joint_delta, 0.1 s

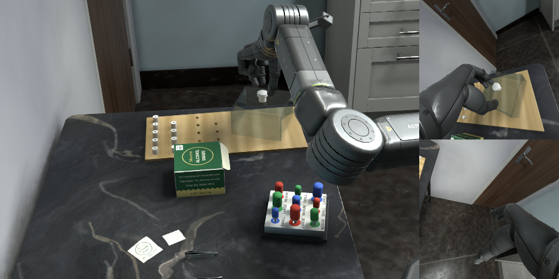R joints 152 38 -83 98 -89 97 -121, 565 -148 236, 0 0 -100, 100 0 0, 96, tips 15 -12 123, 21 106 124, 4 106 125, -13 107 122, -28 104 102. L joints 141 59 -89 108 100 -69 16, 572 197 123, 3 -3 -100, -80 60 -4, 36, tips 15 -21 125, 24 -72 126, 6 -72 126, -10 -40 66, -21 -39 59. Torso joints 41. Camera 63 1330 796, 42 -73 -55, -88 -47 -5

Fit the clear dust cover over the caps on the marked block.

R498501499501500499501500 L500469479484482523520500t500500500r500500500l500500499
